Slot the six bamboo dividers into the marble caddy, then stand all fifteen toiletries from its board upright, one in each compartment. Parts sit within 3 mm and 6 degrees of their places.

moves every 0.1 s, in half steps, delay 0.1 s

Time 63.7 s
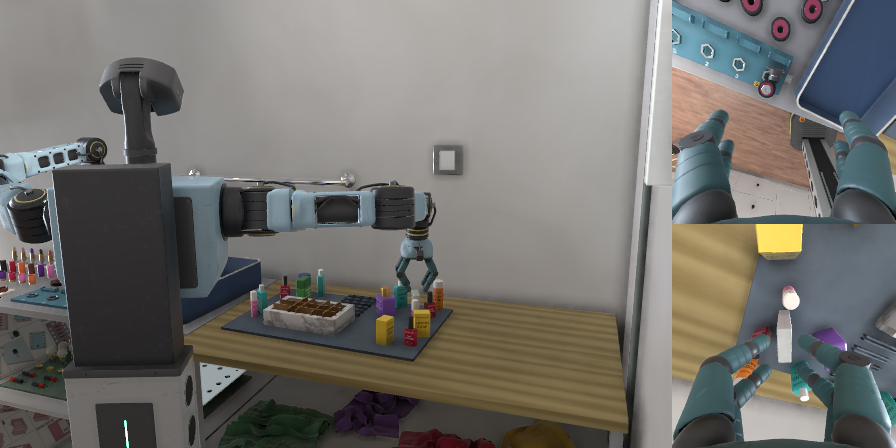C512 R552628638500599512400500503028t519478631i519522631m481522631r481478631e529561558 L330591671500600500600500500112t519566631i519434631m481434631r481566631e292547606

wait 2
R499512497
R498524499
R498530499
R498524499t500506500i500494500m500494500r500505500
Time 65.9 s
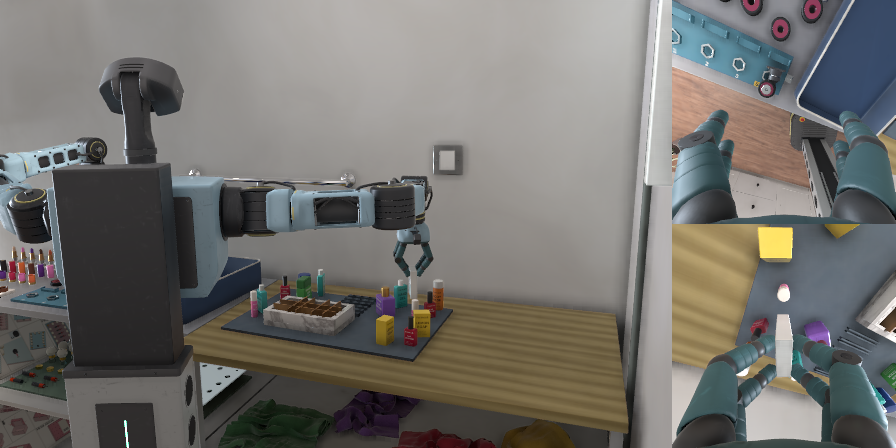C512 R547614637500599512400500496013t519486630i519514631m481514631r481485630e529560556 L330591671500600500600500500112t519566631i519434631m481434631r481566631e292547606

R391462495500460500500e500502487
R368472493500452500500e499506491
R353484492499446502500
R349492492499444502500
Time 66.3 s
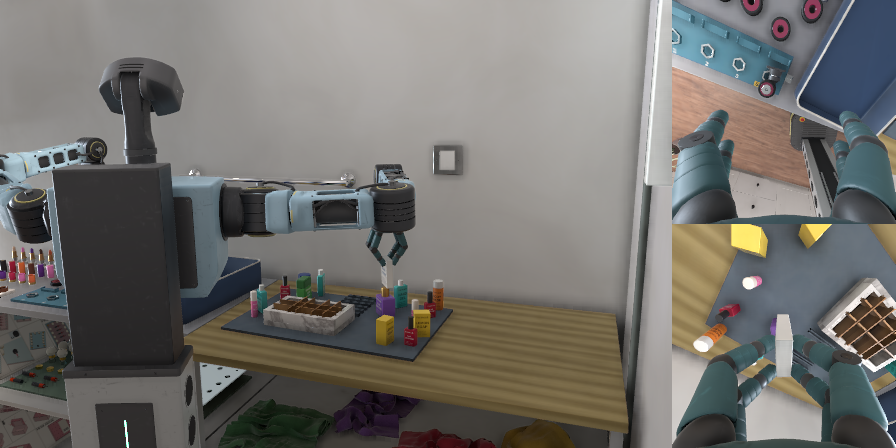C512 R525609637498599512405501470013t519486630i519514631m481514631r481485630e529560554 L330591671500600500600500500112t519566631i519434631m481434631r481566631e292547606

R347500492499444502500
R345504493499444502500
R345508491499444502500
R345510491499442504500
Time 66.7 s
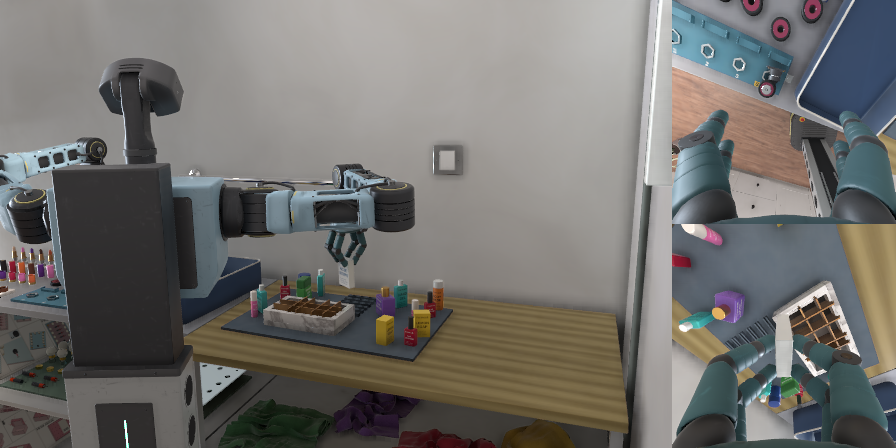C512 R501609636495599510418502443013t519486630i519514631m481514631r481485630e529560556 L330591671500600500600500500112t519566631i519434631m481434631r481566631e292547606

R349512492499444504500
R357514493499446502500
R374514493499454502500
R393516494499462502500e487510581
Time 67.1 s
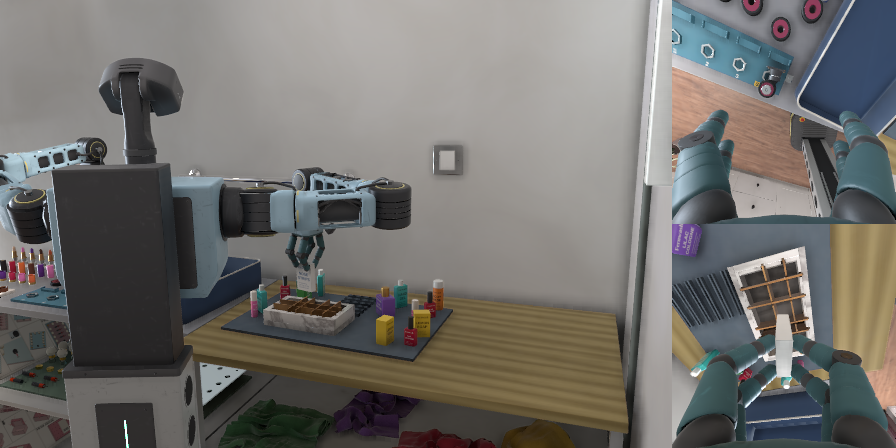C512 R473611635491599507445501417013t519486630i519514631m481514631r481485630e528562573 L330591671500600500600500500112t519566631i519434631m481434631r481566631e292547606

R421522494499472502500e488508560
R448528496501480503500e492504538
R474528496
R491522496
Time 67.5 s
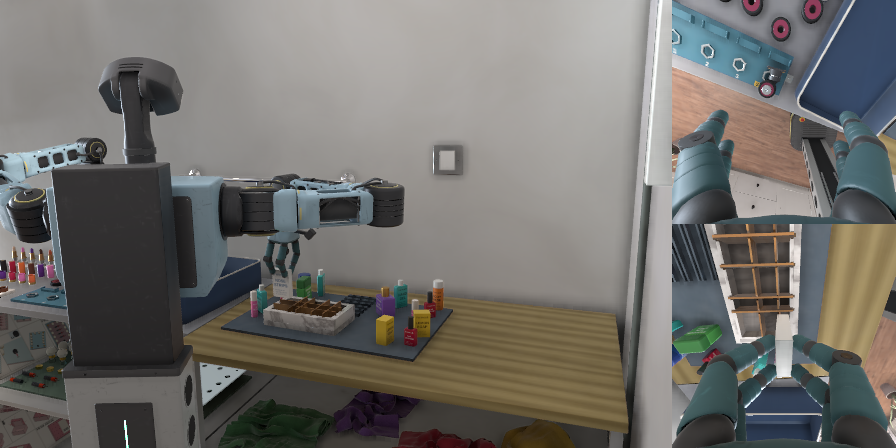C512 R462616634490599506457501410013t519486630i519514631m481514631r481485630e526563582 L330591671500600500600500500112t519566631i519434631m481434631r481566631e292547606

R497516497
hold
hold
R501500498
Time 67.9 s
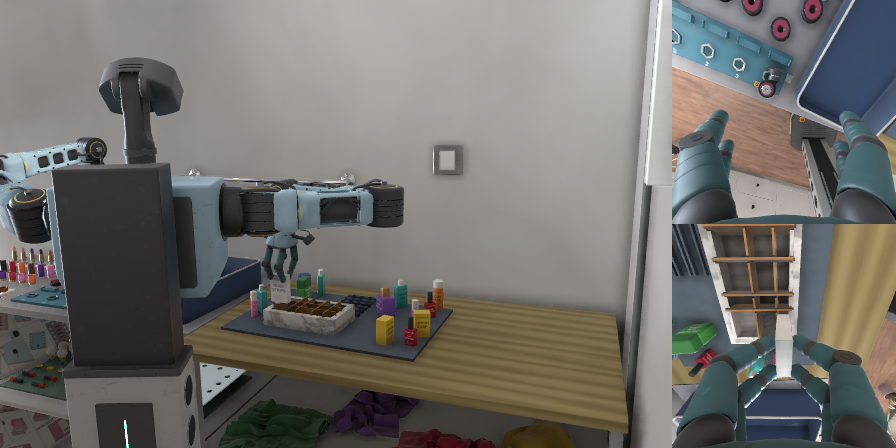C512 R461618634489599506457501410013t519486630i519514631m481514631r481485630e526564582 L330591671500600500600500500112t519566631i519434631m481434631r481566631e292547606

R501500498
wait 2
R501506498497498501500
R503514499497498503500
R503518499497498503500
R503522499
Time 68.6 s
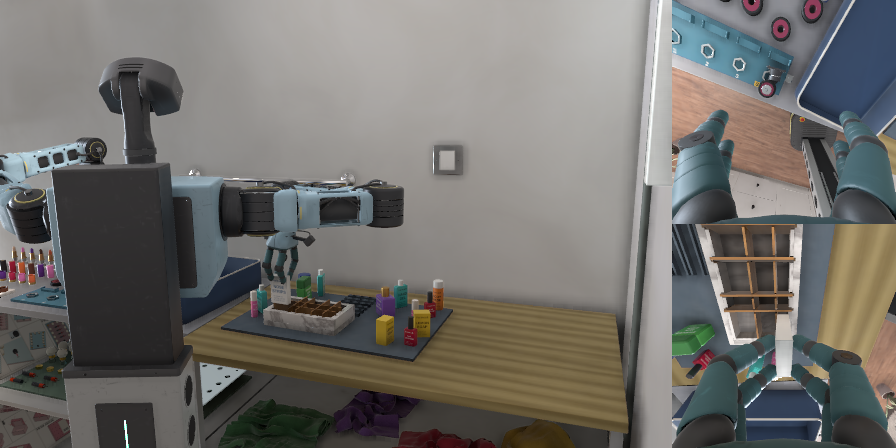C512 R462620634488599504458499409013t519486630i519514631m481514631r481485630e526564581 L330591671500600500600500500112t519566631i519434631m481434631r481566631e292547606

R501526498
R499532497
R499536497t500506498i500487494m500488495
R501536498
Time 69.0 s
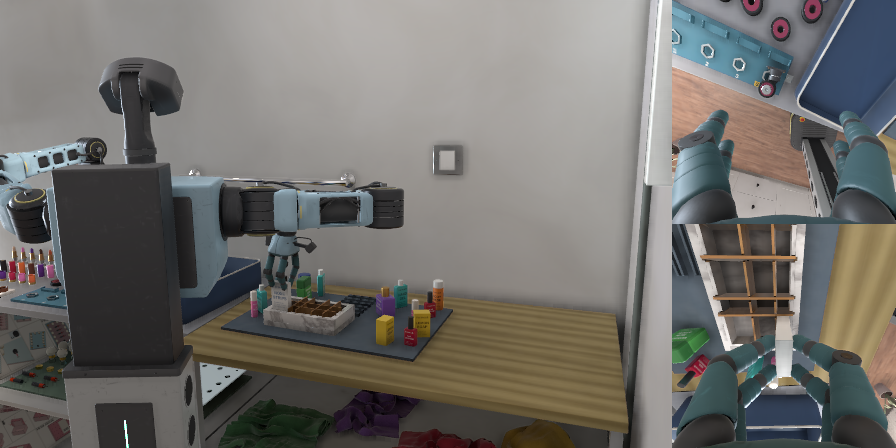C512 R462625634488599504458498409013t519486630i519514631m481514631r481485630e526566582 L330591671500600500600500500112t519566631i519434631m481434631r481566631e292547606

R501528498
R501520498
hold
hold
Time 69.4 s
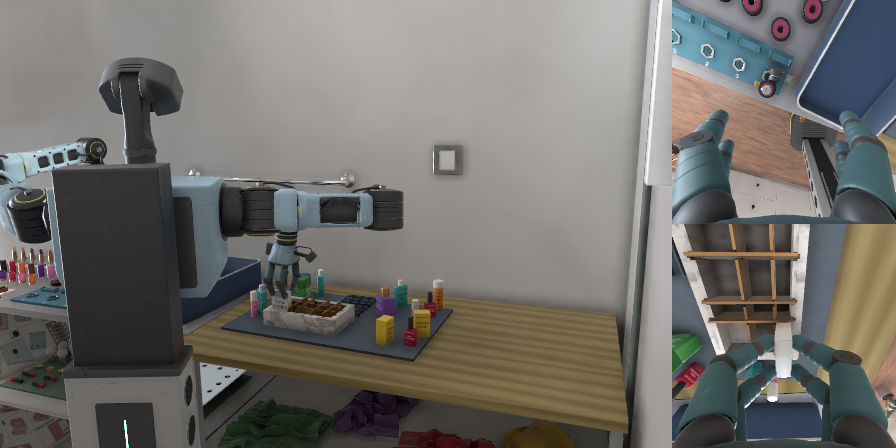C512 R462630634488599504458498409013t519485630i519514630m481514630r481485630e526567582 L330591671500600500600500500112t519566631i519434631m481434631r481566631e292547606

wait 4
R501502498
hold
hold
R500500500t500503499i500494498m500494498r500505498
Rt500500501i500500501m500501500r500500501
Rt500498500i500502500m500502500r500498500
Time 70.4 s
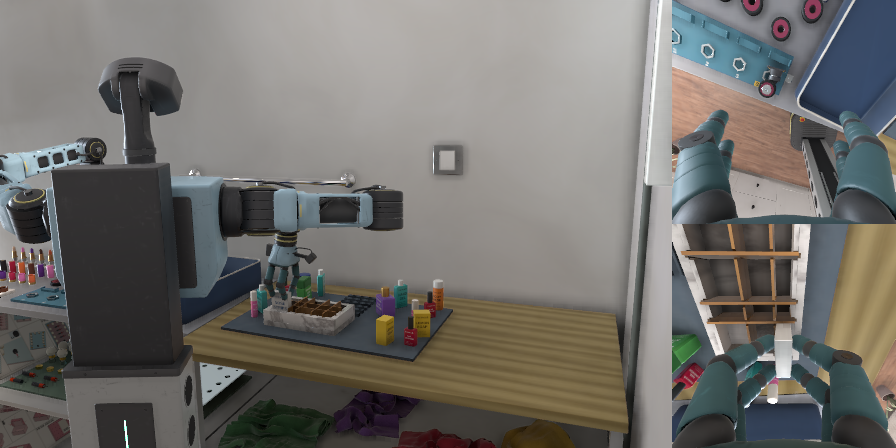C512 R462630634488599504458498409013t519485631i519514630m481514630r481484630e526567582 L330591671500600500600500500112t519566631i519434631m481434631r481566631e292547606

R501500498t500497500i500503500m500503500r500497500
hold
R501496498m500502500
R499486497t500499500i500502500m500503500
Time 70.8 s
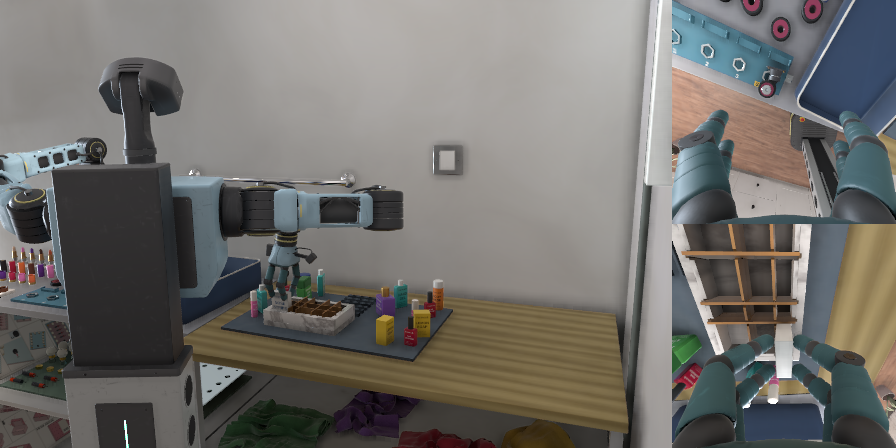C512 R462630634488599504458498409020t519482631i519517631m481517631r481481631e526567582 L330591671500600500600500500112t519566631i519434631m481434631r481566631e292547606

R500474500t500498500i500502500r500499500
R501460509i500502500
R504454523501498498500t500494500i500507500m500506500r500494500
R509460550500498496500t500483500i500518500m500518500r500482500
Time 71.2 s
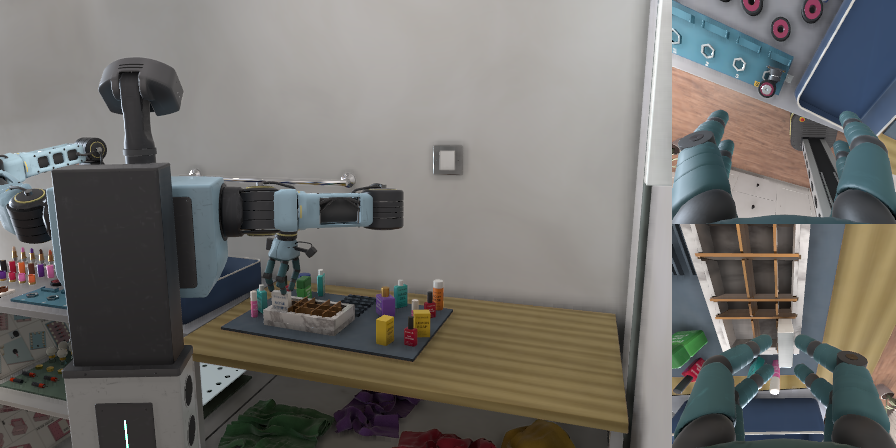C512 R462624636488599504458498409026t519479631i519520631m481520631r481480631e526566583 L330591671500600500600500500112t519566631i519434631m481434631r481566631e292547606

R513474580498496493500t500482500i500519500m500518500r500481500
R517488609497496490500m500514500r500486500
R519494625497496490500e453500591
R521498632498496489500
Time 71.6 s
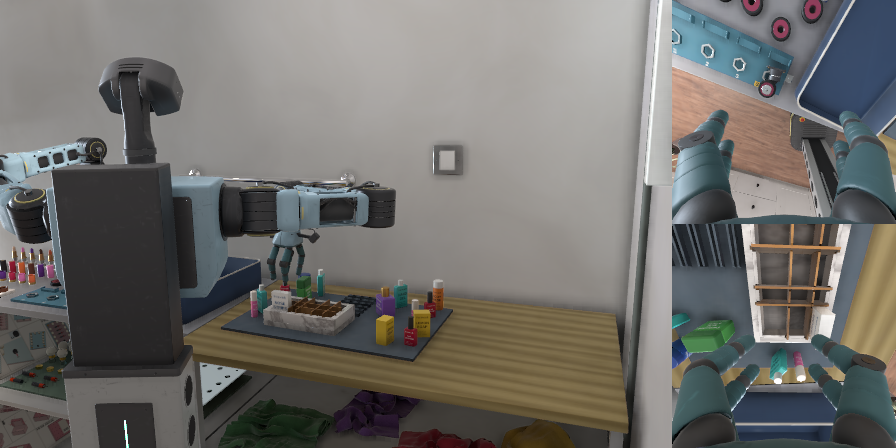C512 R465621654492600501460498408061t519461631i519538631m481538631r481462631e520566595 L330591671500600500600500500112t519566631i519434631m481434631r481566631e292547606

R521498627500494489500
R520502612500496489500
R517508592502496490500
R511522562
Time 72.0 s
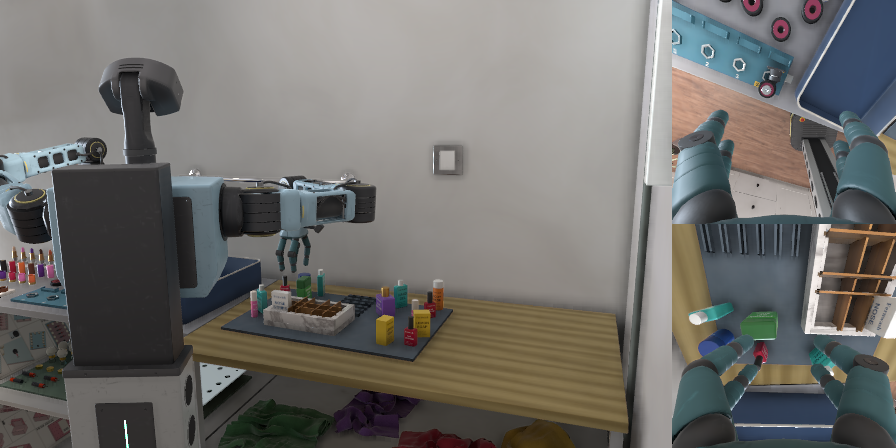C512 R469621675498600499463498407062t519461631i519539631m481539631r481461631e510566609 L330591671500600500600500500112t519566631i519434631m481434631r481566631e292547606

R506534534
R503536514
R503530503
hold
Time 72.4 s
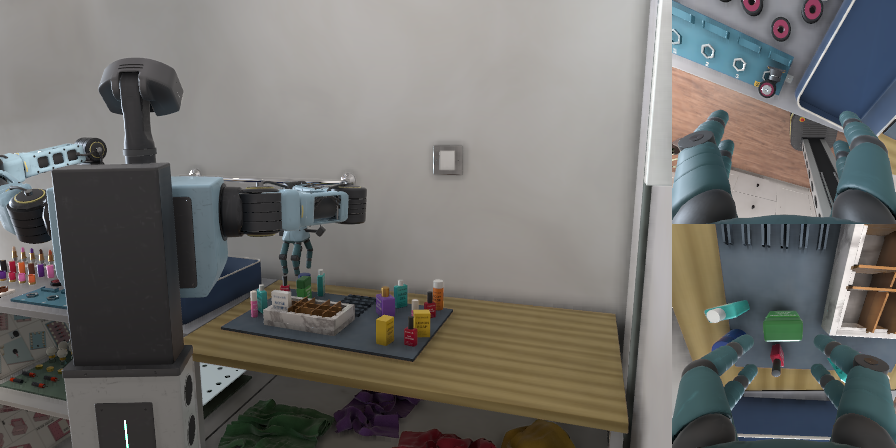C512 R470627680500600500463500407062t519461631i519539631m481539631r481461631e507569612 L330591671500600500600500500112t519566631i519434631m481434631r481566631e292547606

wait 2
R499500497
hold
R499502497
R501508498
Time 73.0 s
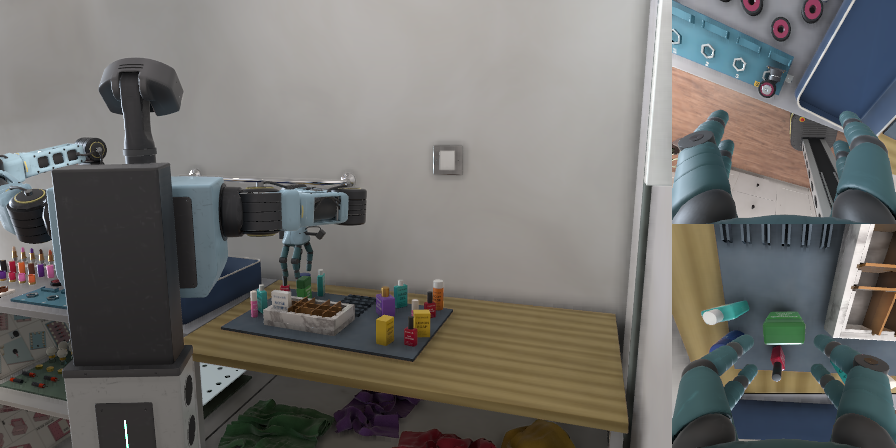C512 R470628680500600500463500407062t519461631i519539631m481539631r481461631e507569612 L330591671500600500600500500112t519566631i519434631m481434631r481566631e292547606

R501518498
R501528496
R501532496
R501528498
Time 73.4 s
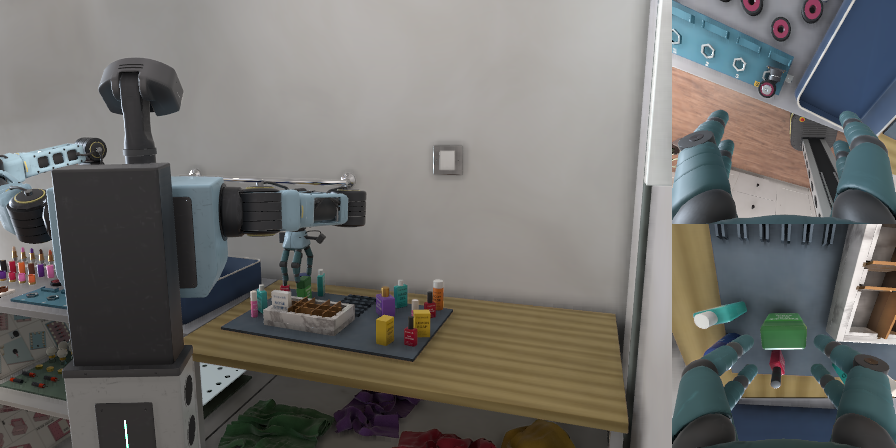C512 R470633680500600500463500407062t519461631i519539631m481539631r481461631e506571612 L330591671500600500600500500112t519566631i519434631m481434631r481566631e292547606

R501520498t500506500i500494500m500494500r500506500
Rt500512500i500488500m500488500r500512500
R501504498t500512500i500488500m500488500r500512500
Rt500512500i500488500m500488500r500512500
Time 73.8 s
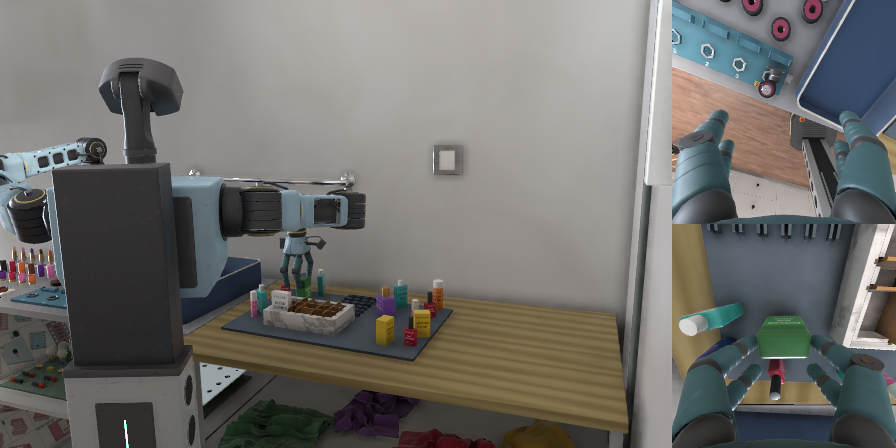C512 R470635680500600500463500407047t519469631i519532631m481530631r481470631e506572612 L330591671500600500600500500112t519566631i519434631m481434631r481566631e292547606

Rt500499500i500501500m500488500r500512500
Rt500501500i500498500m500497500r500503500
R499502497498500499500t500506498i500490498m500496498r500504498
Rt500511498i500484497m500492497r500508497
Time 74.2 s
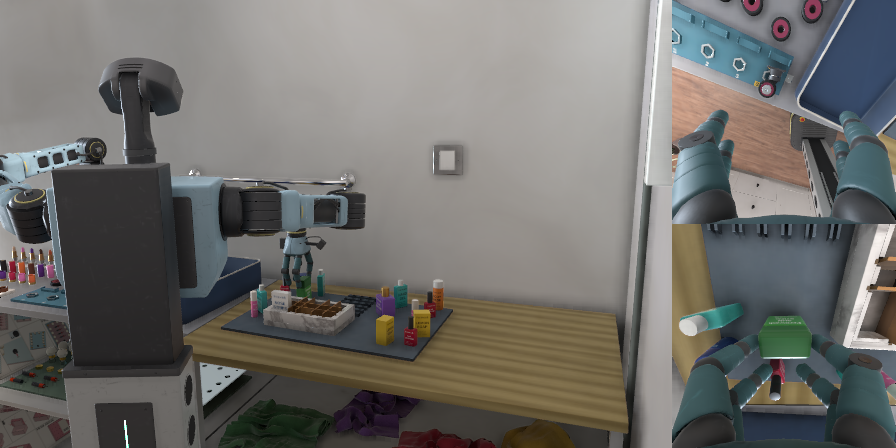C512 R470635680500600500463500407048t519469632i519533631m481522631r481478631e506572612 L330591671500600500600500500112t519566631i519434631m481434631r481566631e292547606

R501498498t500513497i500481496m500488496r500512496
R501488498m500491497r500509497
R500474496502502501500t500513497i500479496m500494498r500506498
R498456489502514501500i500479495
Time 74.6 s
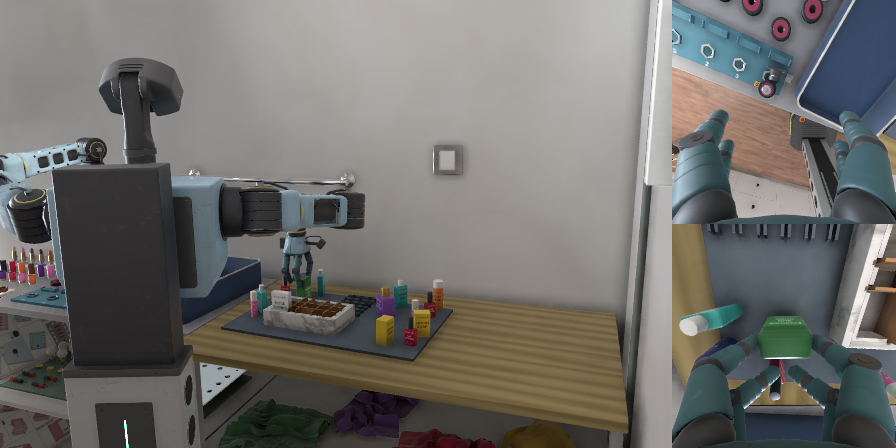C512 R470634680500600500463500407046t519471631i519532631m481511627r481489627e506571612 L330591671500600500600500500112t519566631i519434631m481434631r481566631e292547606

R498444476500528500500e514476490
R496440460500550500500e522476482
R496440447500570500500e530476473
R493444433500590500500
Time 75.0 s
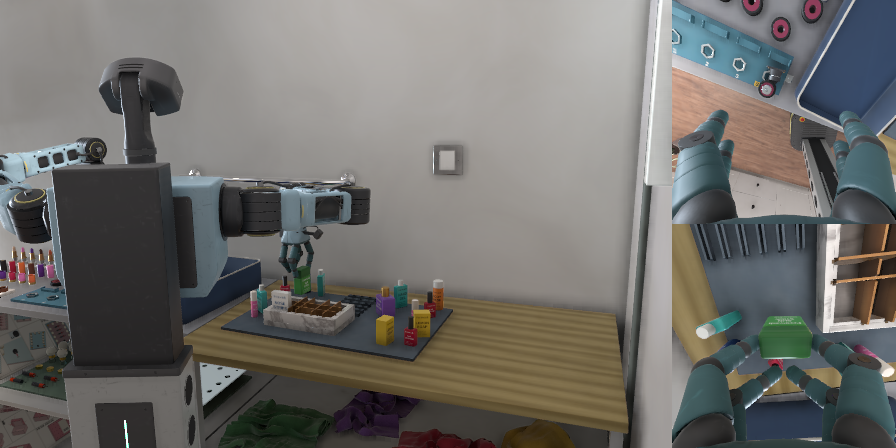C512 R469624674500600501440500420046t519471631i519532631m481510627r481490627e510567608 L330591671500600500600500500112t519566631i519434631m481434631r481566631e292547606

R493450423498602499500
R492456418498610499500
R493460416497612501500
R492466418497610501500
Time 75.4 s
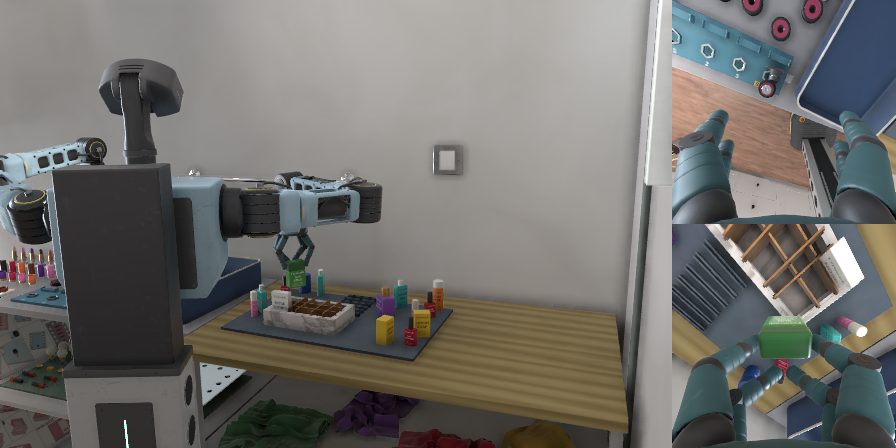C512 R468616660501600501404501474046t519471631i519532631m481510627r481490627e517565601 L330591671500600500600500500112t519566631i519434631m481434631r481566631e292547606

R492470424497602501500
R495480434498588499500e521488467
R494488447498572499500
R495504462499550502500
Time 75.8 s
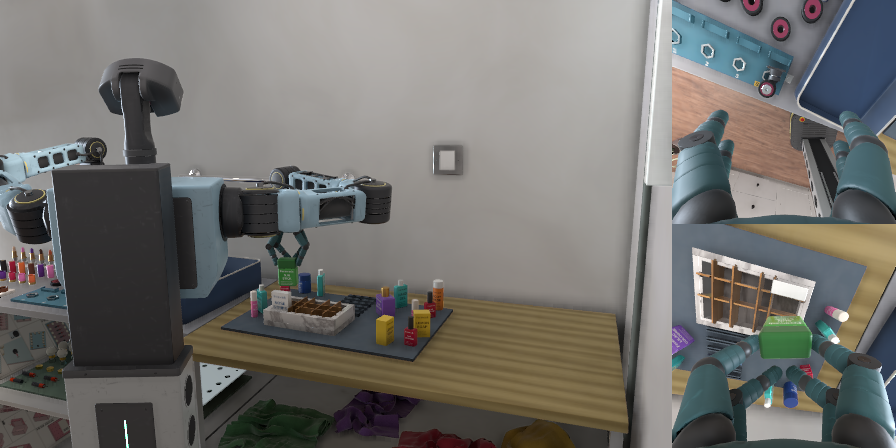C512 R467611648501600501405501530046t519471631i519532631m481510627r481490627e521563594 L330591671500600500600500500112t519566631i519434631m481434631r481566631e292547606

R496518475499532502500
R499522487
R500520494
R501512498
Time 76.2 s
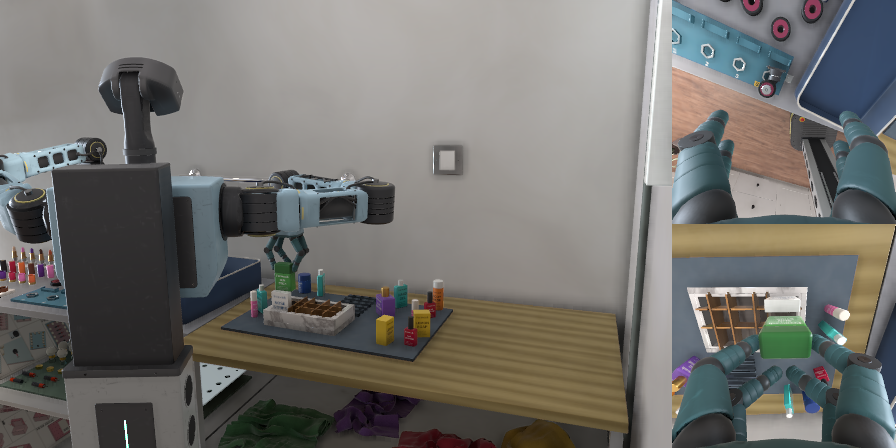C512 R466615645500600500410500543046t519471631i519532631m481510627r481490627e522564592 L330591671500600500600500500112t519566631i519434631m481434631r481566631e292547606

R501506498
hold
hold
R501500498
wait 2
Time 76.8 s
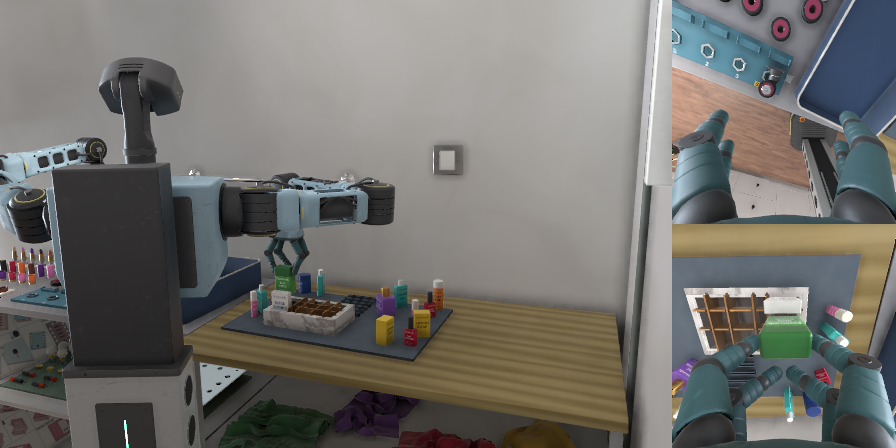C512 R467616645500600500410500543046t519471631i519532631m481510627r481490627e522564592 L330591671500600500600500500112t519566631i519434631m481434631r481566631e292547606

hold
R501512498
R501524496499502502500
R501534496
R501534496
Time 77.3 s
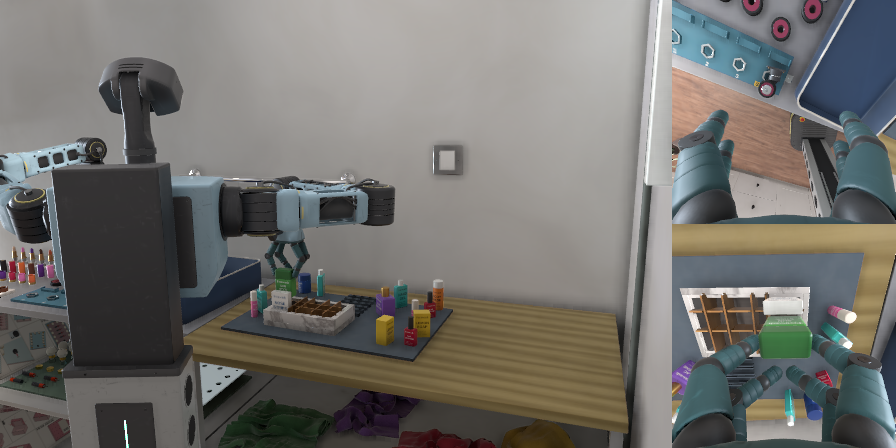C512 R467619645499600500410500543046t519471631i519532631m481510627r481490627e522565592 L330591671500600500600500500112t519566631i519434631m481434631r481566631e292547606

R501534496
R501534496
R501538498
R501542498
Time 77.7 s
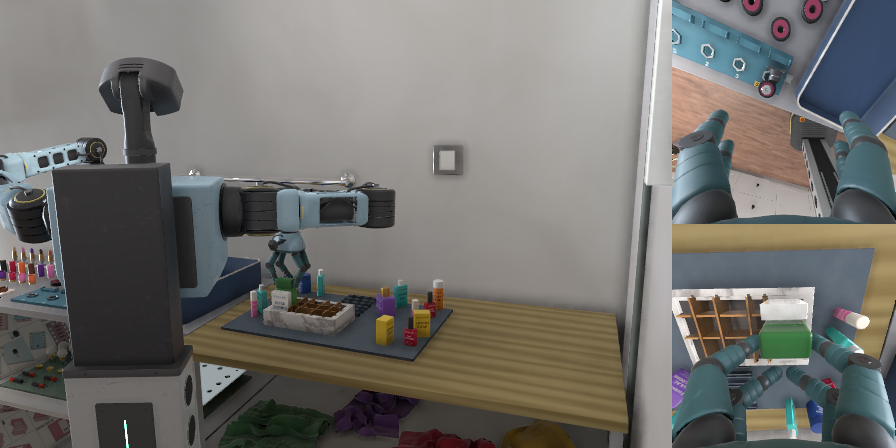C512 R467626645499600500410499544046t519471631i519532631m481510627r481490627e522567591 L330591671500600500600500500112t519566631i519434631m481434631r481566631e292547606

R499538497
R499526497
R499512497
hold
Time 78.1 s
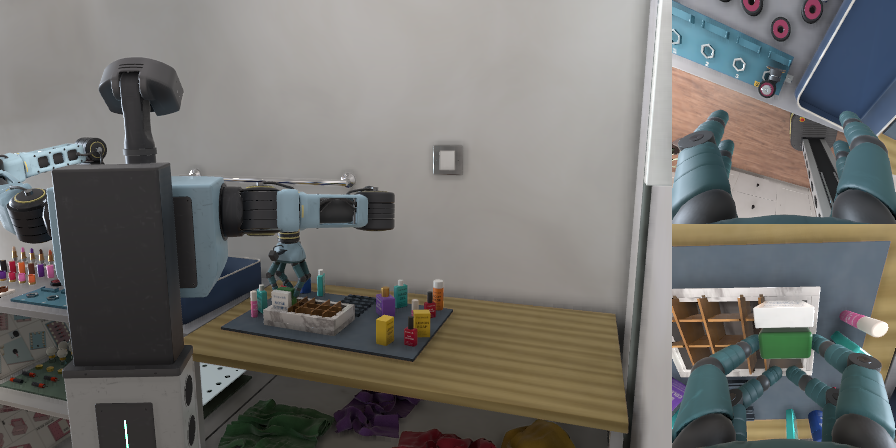C512 R467632645499600499410499544045t519471631i519532631m481510627r481490627e522569592 L330591671500600500600500500112t519566631i519434631m481434631r481566631e292547606

R501500498
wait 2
Rt500506499i500490498
R501498498t500499500i500499500
Rt500498500i500502500m500502500r500498500
Rt500496500i500504500m500505500r500495500
Rt500490500i500510500m500518503r500482503
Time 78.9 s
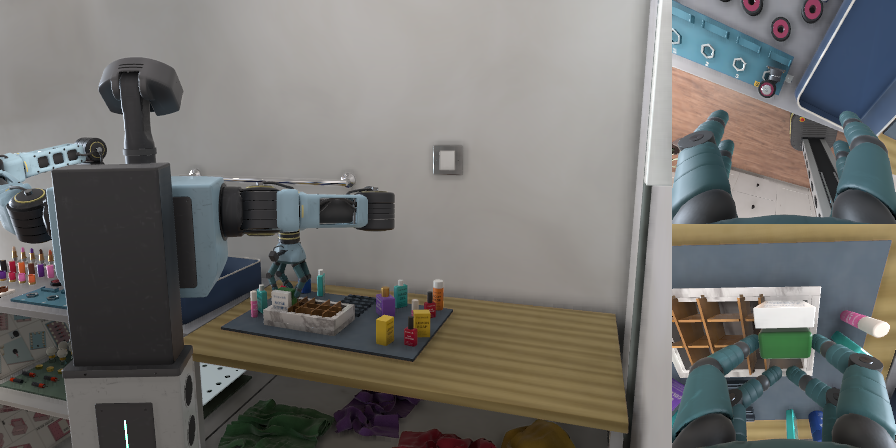C512 R467632645499600500410499544051t519468631i519535631m481511627r481489627e522569591 L330591671500600500600500500112t519566631i519434631m481434631r481566631e292547606

R499496497m500522504r500478504
R499486497t500498500i500503500m500519503r500481503
R498472499i500496500m500512502r500488502
R498456506500498500500m500507501r500493501
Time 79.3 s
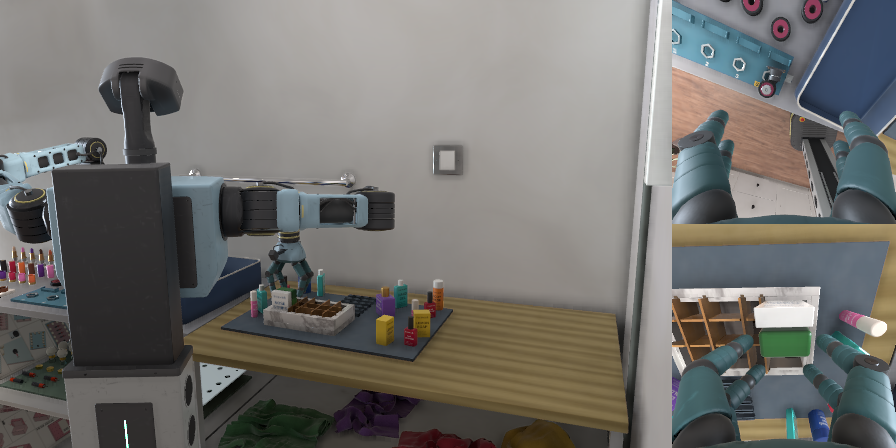C512 R467630645499600500410499544063t519462631i519541631m481533631r481467631e522568591 L330591671500600500600500500112t519566631i519434631m481434631r481566631e292547606

R498448516500496500500t500505500i500495500m500494501r500506501
R493456547500488500500t500512500i500488500m500488500r500512500
R488470577500480500500t500512500i500488500m500488500r500512500e467494558
R483484609500472500500t500512500i500488500m500494500r500506500e448494581
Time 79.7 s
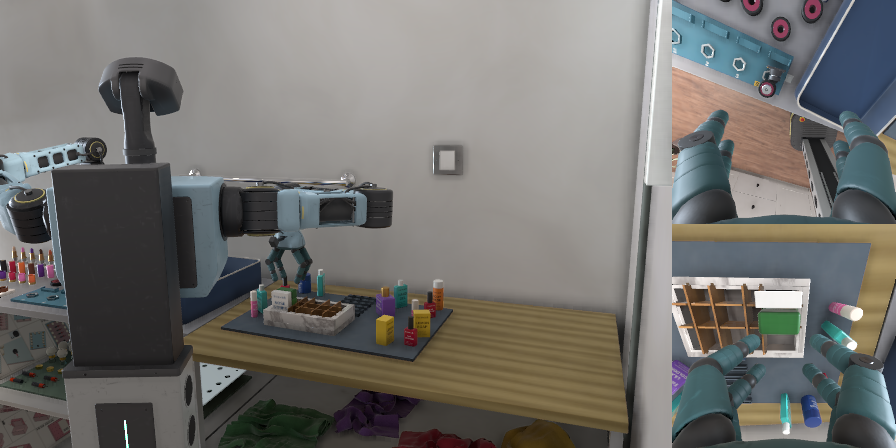C512 R466622652499600499407499538042t519472631i519530631m481525631r481475631e519567597 L330591671500600500600500500112t519566631i519434631m481434631r481566631e292547606

R479492629501468498500t500505500i500494500m500495500r500505500
R478496637503466499500t500504500i500494500
R478500633503468499500t500502499i500496499m500496499r500504499
R481502619503470499500t500506498i500491497m500491497r500509497
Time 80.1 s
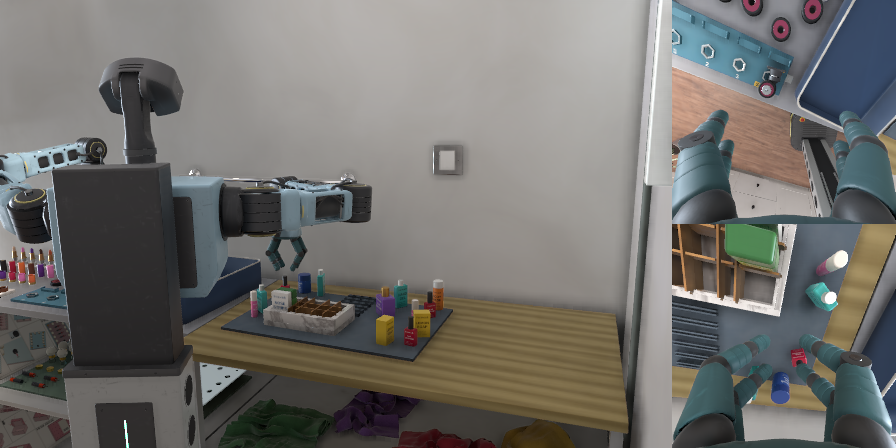C512 R462621676499600498402500519027t519479631i519522631m481521631r481479631e506567613 L330591672500600500600500500112t519566631i519434631m481434631r481566631e292547606

R484508599505476498500t500502500i500496499m500497499r500504499
R489522569505482498500t500504499i500493498m500494498r500507498
R493534540t500498501i500502501m500504501r500496501
R498536516503494499500
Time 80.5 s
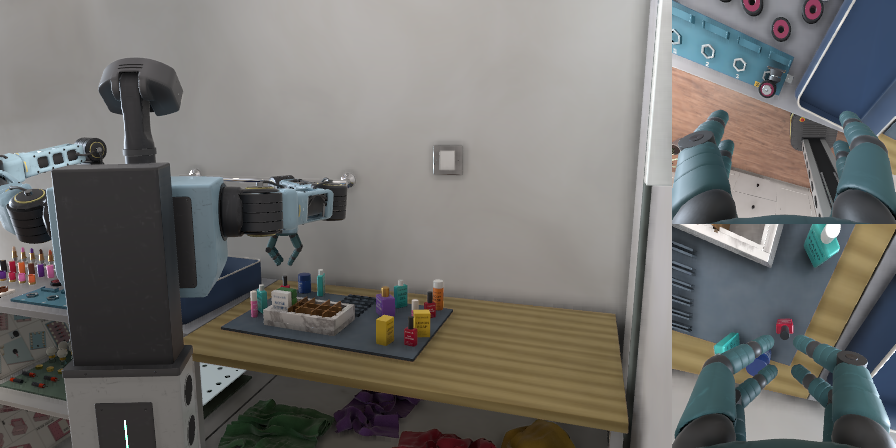C512 R460624690500600499400500507018t519483630i519516629m481515629r481486629e495567621 L330591671500600500600500500112t519566631i519434631m481434631r481566631e292547606

R500530504
Ri500502501m500502501
R501508498
hold
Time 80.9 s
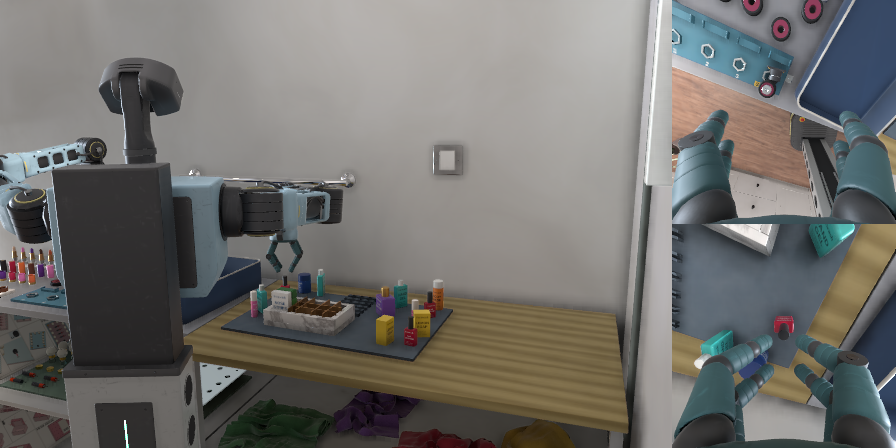C512 R460629691500600499400500505024t519480631i519520631m481520631r481481631e492570622 L330591671500600500600500500112t519566631i519434631m481434631r481566631e292547606

R501500498
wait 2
R501506498
R501516498
R501528498
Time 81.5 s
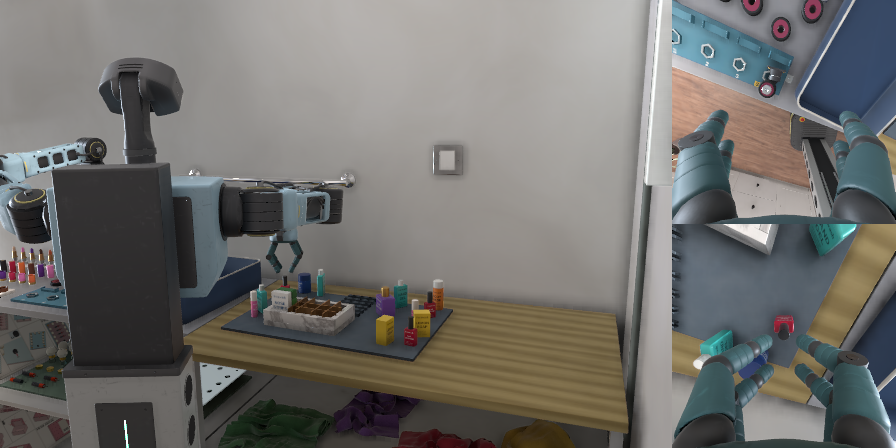C512 R460629691500600500400500505024t519480631i519520631m481520631r481480631e492570622 L330591671500600500600500500112t519566631i519434631m481434631r481566631e292547606

R501532496
R501528496502502501500
R501518498t500505500i500495500m500495500r500505500
R501510498r500509500
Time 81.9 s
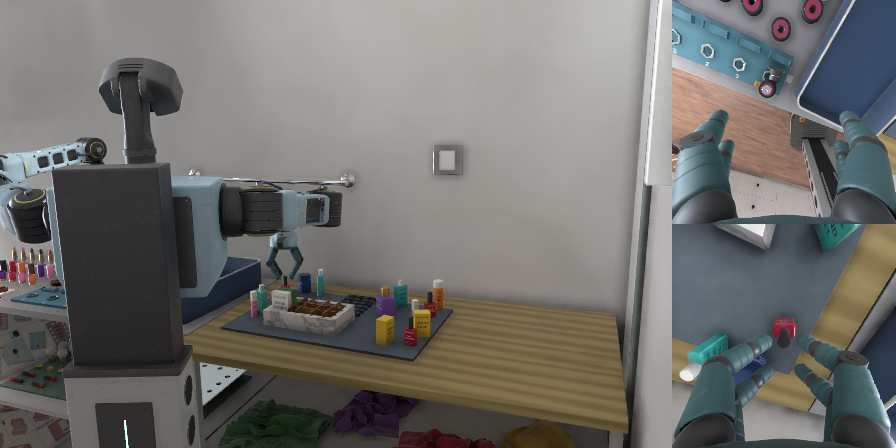C512 R460634691500600500400500505024t519480631i519520631m481520631r481480631e492572622 L330591671500600500600500500112t519566631i519434631m481434631r481566631e292547606

R501506498500500500500t500505500i500495500m500495500r500504500
Rt500505500i500495500m500495500r500504500
Rt500504500i500495500m500495500r500503500
Rt500503499i500495498m500495498r500505499
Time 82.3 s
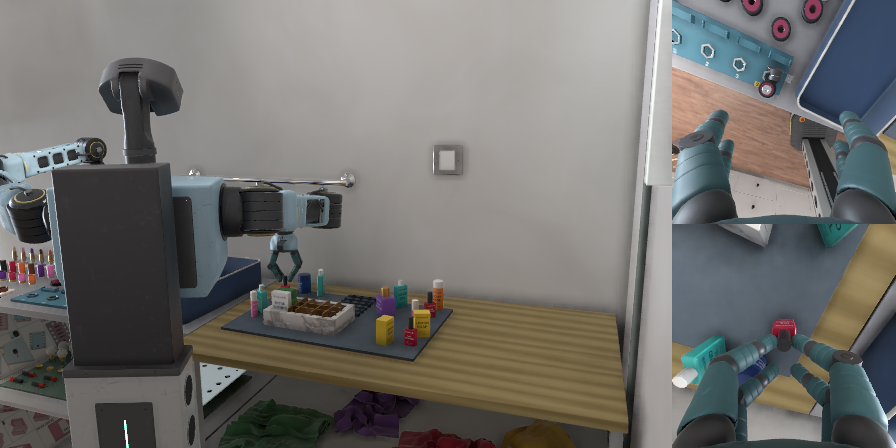C512 R460636692500600500400500506012t519487631i519514631m481513631r481487631e492573622 L330591671500600500600500500112t519566631i519434631m481434631r481566631e292547606

Rt500506497i500489495m500491496r500510496
Rt500510495i500484492m500487493r500514493
R501496496t500509496i500485493m500489495
R501486496t500510496i500484493m500491496r500509496e499488502
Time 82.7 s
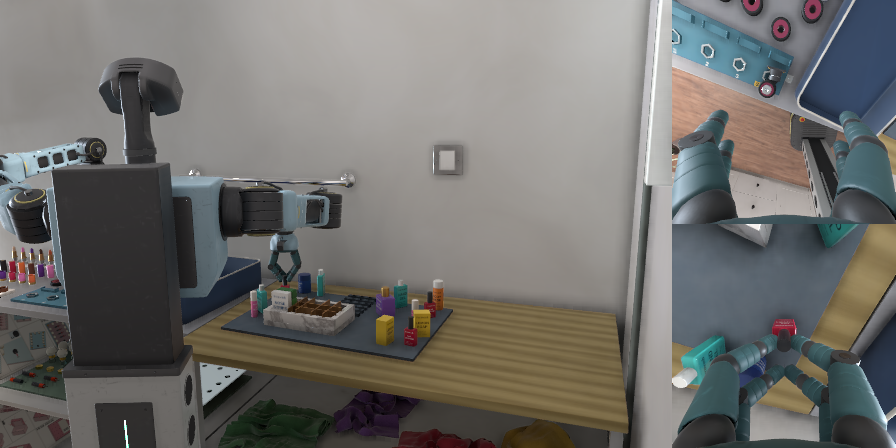C512 R460636692500600500400500506009t519488630i519513630m481506628r481494628e492573622 L330591671500600500600500500112t519566631i519434631m481434631r481566631e292547606

R500472494500502500500
R504452484500512500500
R508436473500524500500
R515430454500542500500
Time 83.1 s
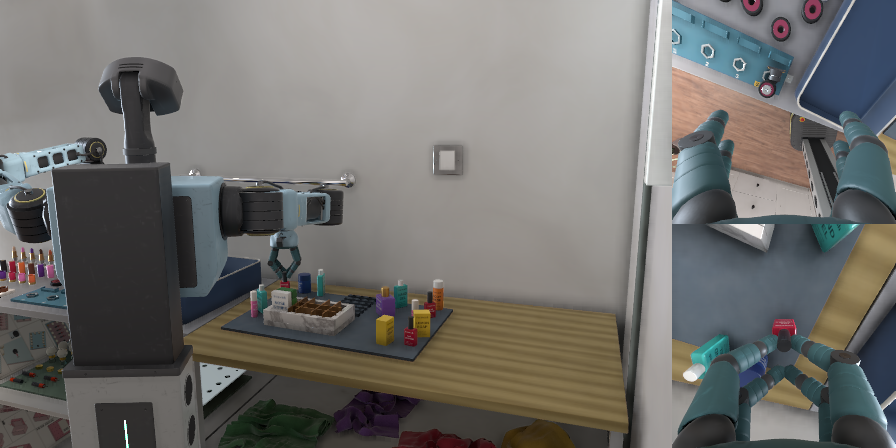C512 R460632691500600500400500508008t519488630i519513630m481506628r481495628e493570621 L330591671500600500600500500112t519566631i519434631m481434631r481566631e292547606

R519432437500560500500
R525440416499580502500
R531446401499596502500e571484441
R535454389497608501500e574482429
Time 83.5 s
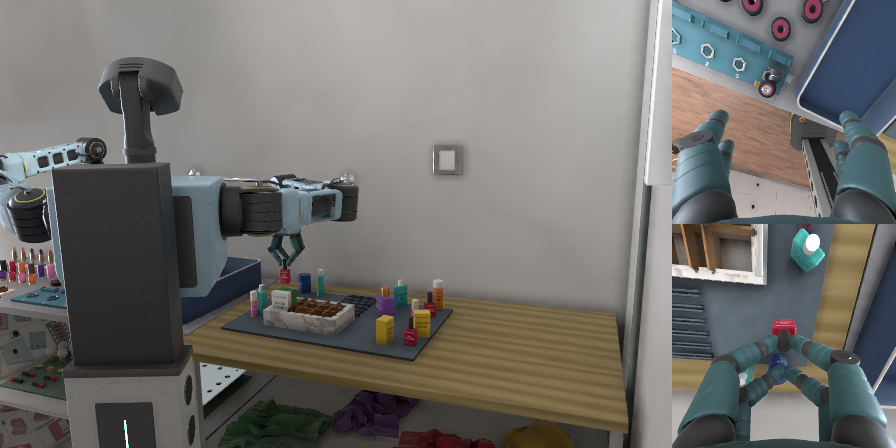C512 R464619679500600501412500547008t519488630i519513630m481506628r481495628e507566612 L330591671500600500600500500112t519566631i519434631m481434631r481566631e292547606

R538460382497616501500e570482422
R538468377497618501500
R537472379497618501500
R535478385497612501500
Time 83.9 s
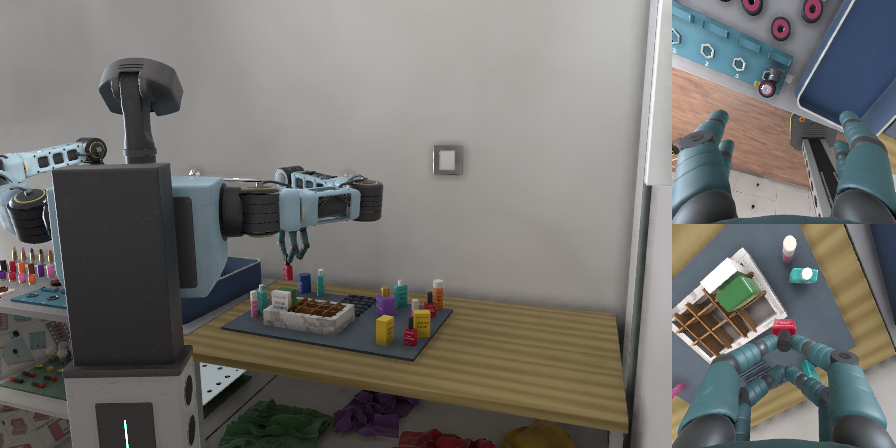C512 R470612658500600502464499593008t519488630i519513630m481506628r481495628e520563596 L330591671500600500600500500112t519566631i519434631m481434631r481566631e292547606

R534484393497604501500
R528492408497590501500
R522504425497574501500
R515520448497552501500
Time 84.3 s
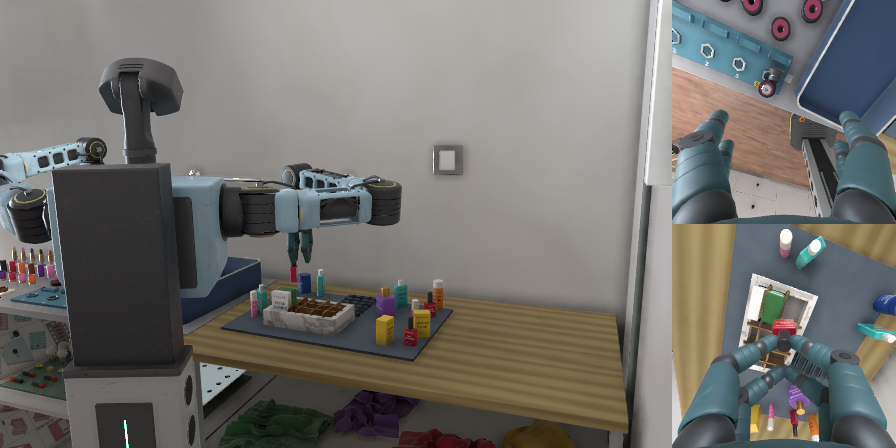C512 R476609640500600501524499597008t519488630i519513630m481506628r481495628e526562580 L330591671500600500600500500112t519566631i519434631m481434631r481566631e292547606

R511532466497532501500
R504532482498516499500
R501526492
hold
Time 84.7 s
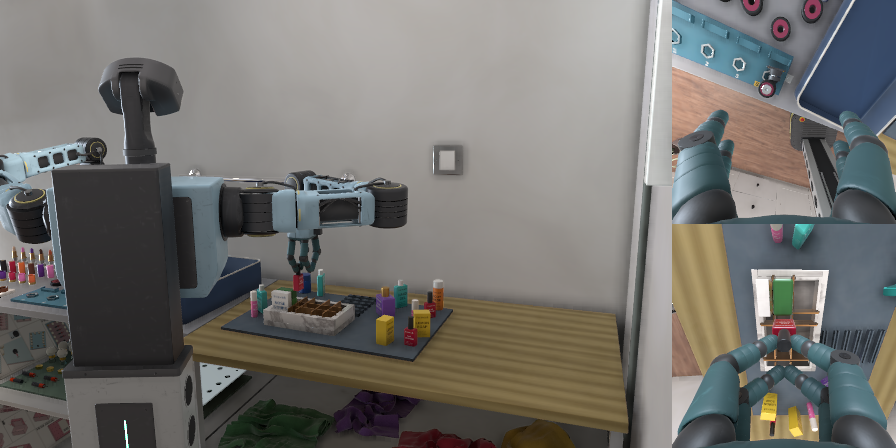C512 R478614635500600500543500590008t519488630i519513630m481506628r481495628e528563576 L330591671500600500600500500112t519566631i519434631m481434631r481566631e292547606

R499508497
hold
hold
hold
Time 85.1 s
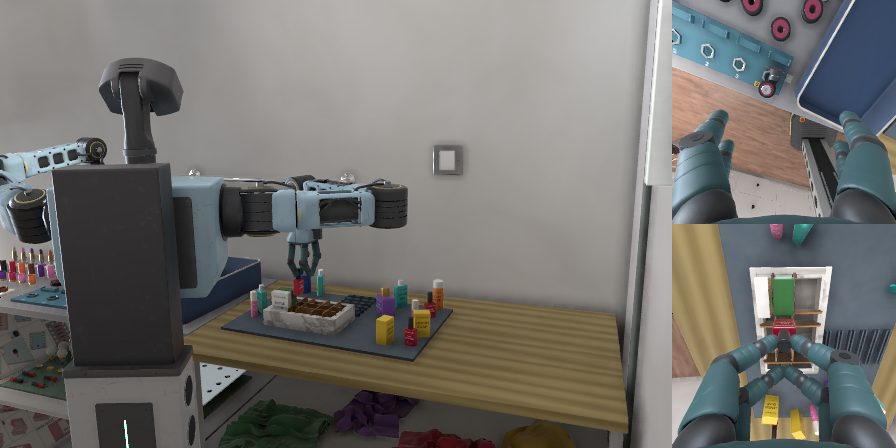C512 R478616634500600500543500590008t519488630i519513630m481506628r481495628e528563576 L330591671500600500600500500112t519566631i519434631m481434631r481566631e292547606

R501512498
R503526497499498502500
R503534497
R501534498
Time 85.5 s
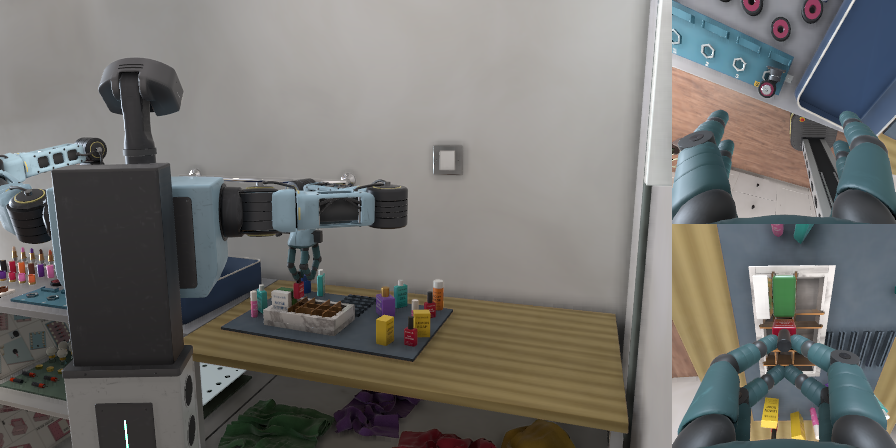C512 R478620634500600500543500590008t519488630i519513630m481506628r481495628e528564576 L330591671500600500600500500112t519566631i519434631m481434631r481566631e292547606

R499534497
R499534497502500501500
R501538498
R501542498
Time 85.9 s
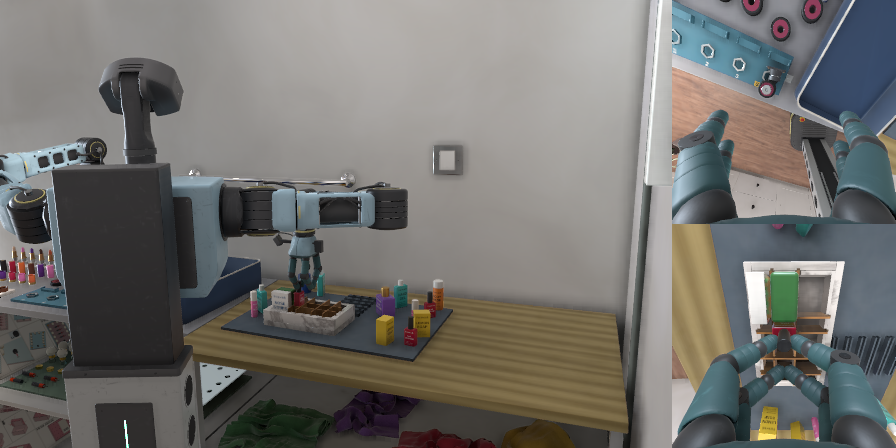C512 R478627634499600500543500591008t519488630i519513630m481506628r481495628e528565576 L330591671500600500600500500112t519566631i519434631m481434631r481566631e292547606

R499538497
R501526498
R501514498
hold
